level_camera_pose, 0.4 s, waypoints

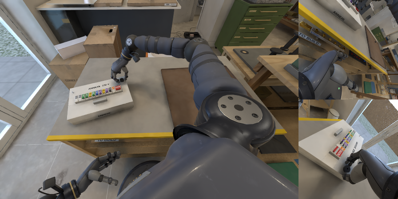R -171 467 513, 1 100 0, -92 1 -40, 30, tips 15 24 124, 24 69 126, 7 69 125, -10 40 66, -21 39 59. L -134 522 55, 98 18 9, 16 -42 -89, 96, tips 15 12 123, 21 -106 124, 4 -106 125, -13 -107 122, -28 -104 102. Base. Head -43 53. Camera 545, 0 80 61, 100 0 0
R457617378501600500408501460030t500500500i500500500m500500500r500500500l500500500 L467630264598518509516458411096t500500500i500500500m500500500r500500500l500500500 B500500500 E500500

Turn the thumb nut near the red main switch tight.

R457616378501600500468501405017t499503500i500490500m500491500
